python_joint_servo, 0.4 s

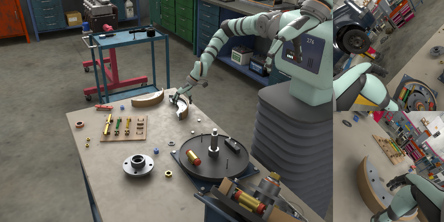R joints -3 77 -33 110 35 -45 78, 355 -436 34, 0 0 -100, 98 -19 0, 68, tips 13 -2 105, 20 80 106, 5 79 106. L joints 101 86 -60 108 126 -107 81, 444 279 528, 0 0 -100, -100 0 0, 81, tips 13 10 103, 18 -89 104, 3 -90 105. Torso joints 364. Base. Camera 983 794 814, -34 -79 -51, -91 41 -3
right.servo_j([-0.044, 1.340, -0.577, 1.921, 0.611, -0.792, 1.369])
right.gripper.move(0.068)
right.move_thumb(0.013, -0.002, 0.105)
right.move_index(0.020, 0.080, 0.106)
right.move_middle(0.005, 0.079, 0.106)
left.servo_j([1.762, 1.497, -1.039, 1.877, 2.203, -1.873, 1.415])
left.gripper.move(0.081)
left.move_thumb(0.013, 0.010, 0.103)
left.move_index(0.018, -0.089, 0.104)
left.move_middle(0.003, -0.090, 0.105)
torso.move(0.364)
base.move(0.000, 0.000, 0.000)

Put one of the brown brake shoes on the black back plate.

right.servo_j([-0.043, 1.306, -0.586, 1.892, 0.583, -0.782, 1.359])
right.gripper.move(0.067)
right.move_thumb(0.013, 0.000, 0.105)
right.move_index(0.020, 0.079, 0.106)
right.move_middle(0.005, 0.078, 0.106)
